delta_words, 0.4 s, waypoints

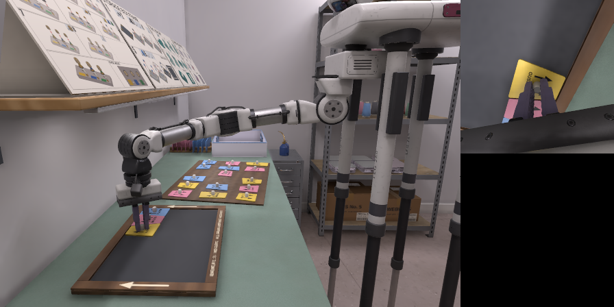R -246 380 740, 0 100 0, -88 0 -47, 12. Base. Camera 410, 0 23 97, 100 1 0

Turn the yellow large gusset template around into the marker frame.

R left 3 down 1 away 2 tipaway 0 close 12 B500500500
